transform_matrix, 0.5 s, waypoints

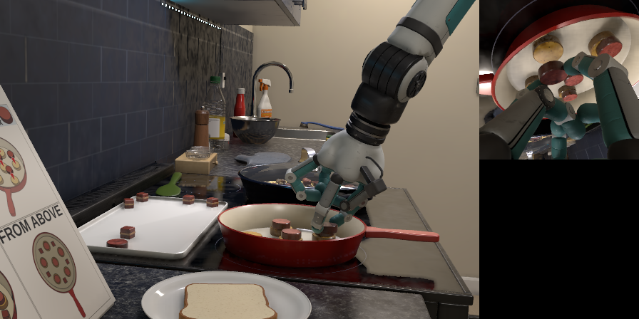R 562 77 64, 33 -23 -92, 75 -52 40, 39, tips 0 28 100, 22 -8 147, 16 22 108, -16 22 108, -22 -7 147. Base. Camera 562 963 282, 15 -98 -15, -99 -16 4
matrix: 0.572 0.751 0.330 0.562 0.820 -0.524 -0.231 0.077 -0.001 0.403 -0.915 0.064; gripper: 0.039; thumb: 0.000 0.028 0.100; index: 0.022 -0.008 0.147; middle: 0.016 0.022 0.108; ring: -0.016 0.022 0.108; little: -0.022 -0.007 0.147
base: 0.000 0.000 0.000

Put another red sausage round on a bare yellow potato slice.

matrix: 0.572 0.750 0.331 0.562 0.820 -0.523 -0.231 0.076 0.000 0.404 -0.915 0.041; index: 0.013 -0.007 0.143; little: -0.014 -0.007 0.144
